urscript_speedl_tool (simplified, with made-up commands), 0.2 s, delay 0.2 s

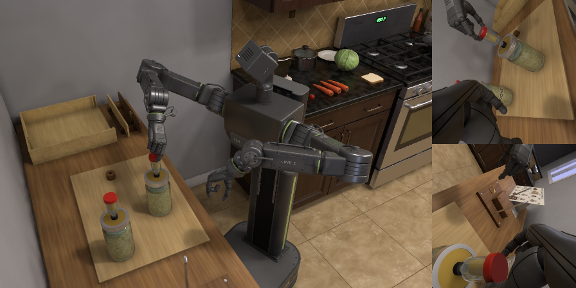R -210 824 1041, -35 93 -15, 42 2 -91, 27, tips 13 12 105, 13 67 105, 5 37 56, -8 35 50, -18 33 46. L 8 860 875, -12 95 -30, 93 0 -36, 24, tips 13 -14 104, 13 -65 106, 6 -36 62, -8 -34 55, -18 -33 50. Camera 2004, 0 60 80, 100 -1 0

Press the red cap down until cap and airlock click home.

right: speedl(in_tool([0.000, 0.000, 0.000, 0.00, 0.00, 0.00]), a=5)
right: rq_move(141)
right: set_thumb([0.000, 0.000, 0.000])
right: set_index([0.000, 0.000, 0.000])
right: set_middle([0.000, 0.000, 0.010])
right: set_ring([0.000, 0.000, 0.005])
right: set_little([0.000, -0.001, 0.013])
left: speedl(in_tool([0.000, 0.000, 0.000, 0.00, 0.00, 0.00]), a=5)
left: rq_move(178)
left: set_thumb([0.000, 0.000, 0.000])
left: set_index([0.000, 0.000, 0.000])
left: set_middle([0.000, 0.000, 0.000])
left: set_ring([0.000, 0.000, 0.000])
left: set_little([0.000, 0.000, 0.000])
